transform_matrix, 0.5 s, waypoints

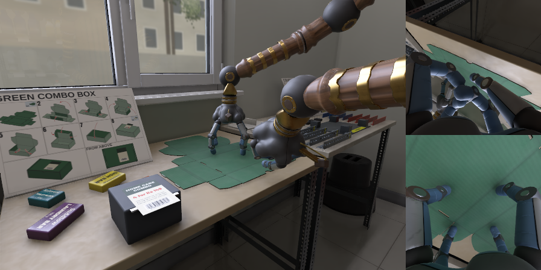R 689 -42 781, 0 0 -100, 100 -1 0, 141, tips 0 -80 179, 79 0 179, 0 80 179, -79 0 179. L 429 57 815, 54 -39 -75, -60 44 -67, 16, tips 0 0 179, 35 0 132, 0 -35 132, 26 0 114. Base. Camera 57 583 1067, 76 -59 -26, -62 -79 -1
right matrix: 0.010 1.000 0.002 0.689 1.000 -0.010 0.000 -0.042 0.000 0.002 -1.000 0.781; gripper: 0.141; thumb: 0.000 -0.080 0.179; index: 0.079 0.000 0.179; middle: 0.000 0.080 0.179; ring: -0.079 0.000 0.179
left matrix: -0.584 -0.605 0.541 0.429 -0.812 0.435 -0.389 0.057 0.000 -0.667 -0.745 0.815; gripper: 0.016; thumb: 0.000 0.000 0.179; index: 0.035 0.000 0.132; middle: 0.000 -0.035 0.132; ring: 0.026 0.000 0.114
base: 0.000 0.000 0.000

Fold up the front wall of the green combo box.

right matrix: 0.006 1.000 0.001 0.688 1.000 -0.006 0.002 -0.042 0.002 0.001 -1.000 0.766; gripper: 0.140; index: 0.086 0.005 0.180; ring: -0.081 0.007 0.181
left matrix: -0.585 -0.605 0.541 0.422 -0.811 0.435 -0.390 0.057 0.001 -0.667 -0.745 0.770; gripper: 0.015; thumb: 0.000 0.000 0.178; index: 0.035 0.000 0.133; middle: 0.000 -0.035 0.133
